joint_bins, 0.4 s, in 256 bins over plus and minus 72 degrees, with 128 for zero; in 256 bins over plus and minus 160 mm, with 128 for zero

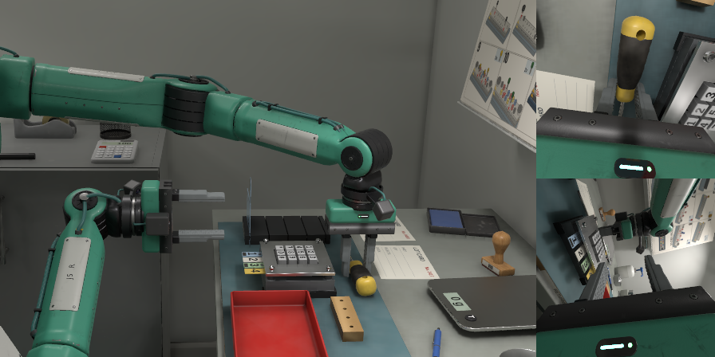R joints 30 11 -69 124 -51 -87 -30, 516 19 126, 100 1 0, 0 0 100, 55. L joints 84 5 -88 48 83 -87 -48, 756 29 24, 0 1 -100, -100 1 0, 26. Torso joints 489. Base. Camera 485 -1105 559, 10 95 -31, 100 -9 3

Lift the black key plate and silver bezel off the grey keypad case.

128 128 128 128 128 128 128 128 128 128 128 128 128 128 128 121 128 128 128 128
